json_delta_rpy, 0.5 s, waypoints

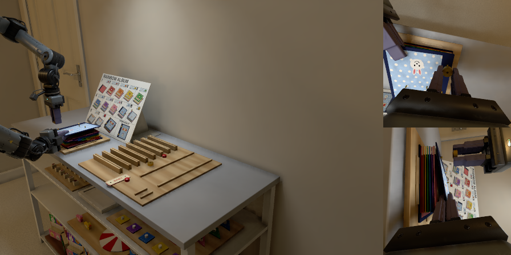R 333 -11 71, 86 51 -6, 0 11 99, 6. L 350 108 104, 0 0 -100, -1 100 0, 23. Base. Camera -158 -1316 555, 66 67 -34, 71 -70 -1

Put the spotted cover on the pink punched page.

{"right": {"position": {"x": 0.0, "y": -0.1, "z": 0.4}, "rotation": {"roll": 0.1, "pitch": -0.1, "yaw": 0.0}, "grip": 0.00}, "left": {"position": {"x": 1.9, "y": 0.4, "z": -8.9}, "grip": 0.20}}
